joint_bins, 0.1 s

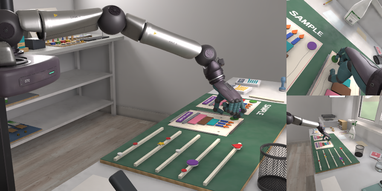R joints -49 88 -46 34 29 45 45, 678 397 770, -13 2 -99, 98 -16 -13, 22, tips 17 21 107, 16 74 109, 6 43 74, -10 40 66, -21 39 60. Torso joints 692. Camera 870 -884 1216, -36 89 -28, 93 37 -1

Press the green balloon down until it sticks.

133 118 138 146 133 111 98 63 128 128 128 128 127 127 128 128 128 128 128 128 128 128 128 128
